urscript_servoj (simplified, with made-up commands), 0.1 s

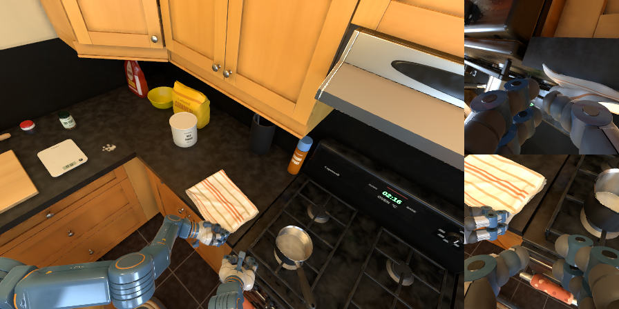R joints 72 80 92 125 62 -60 -57, 530 -204 1072, 69 29 -67, 39 -92 0, 24, tips 0 -24 115, 15 23 118, -15 22 117. L joints -50 94 -60 100 -23 -73 -17, 597 -61 951, 66 -63 -41, 52 77 -37, 1, tips 0 13 116, 16 -11 118, -18 -11 118. Torso joints 274. Camera 296 -293 1870, 53 41 -74, 67 -74 8
right: servoj([1.2640, 1.3972, 1.5991, 2.1760, 1.0857, -1.0401, -0.9966])
right: rq_move(202)
right: set_thumb([0.000, -0.024, 0.115])
right: set_index([0.015, 0.023, 0.118])
right: set_middle([-0.015, 0.022, 0.117])
left: servoj([-0.8640, 1.6393, -1.0555, 1.7478, -0.4043, -1.2708, -0.2930])
left: rq_move(252)
left: set_thumb([0.000, 0.013, 0.116])
left: set_index([0.016, -0.011, 0.118])
left: set_middle([-0.018, -0.011, 0.118])
set_torso([0.274])

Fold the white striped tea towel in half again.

right: rq_move(201)
right: set_thumb([0.000, -0.025, 0.116])
right: set_index([0.015, 0.022, 0.118])
right: set_middle([-0.015, 0.023, 0.117])
left: servoj([-0.8706, 1.6375, -1.0524, 1.7504, -0.4019, -1.2659, -0.2934])
left: rq_move(181)
left: set_thumb([0.000, 0.028, 0.115])
left: set_index([0.015, -0.026, 0.118])
left: set_middle([-0.015, -0.030, 0.118])
